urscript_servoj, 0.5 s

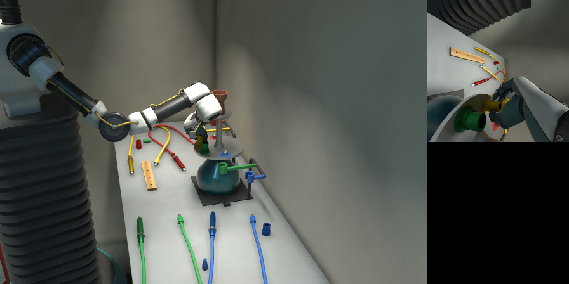R joints 36 30 74 76 -104 -120, 540 -314 221, 48 24 -84, -44 90 0, 23, tips 15 25 125, 24 64 125, 6 63 125, -10 40 66, -21 39 60. Torso joints 432. Base. Camera -152 -1603 922, 45 77 -44, 87 -50 1
servoj([0.6363, 0.5231, 1.2855, 1.3187, -1.8142, -2.0951])
rq_move(194)
set_thumb([0.015, 0.025, 0.125])
set_index([0.024, 0.064, 0.125])
set_middle([0.006, 0.063, 0.125])
set_ring([-0.010, 0.040, 0.066])
set_little([-0.021, 0.039, 0.060])
set_torso([0.432])
set_base([0.000, 0.000, 0.0000])

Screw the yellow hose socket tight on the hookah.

servoj([0.3058, 0.5189, 1.7778, 0.9840, -1.3287, -1.3389])
rq_move(247)
set_thumb([0.017, 0.047, 0.118])
set_index([0.022, 0.053, 0.122])
set_middle([0.006, 0.052, 0.121])
set_ring([-0.010, 0.040, 0.063])
set_little([-0.020, 0.039, 0.057])
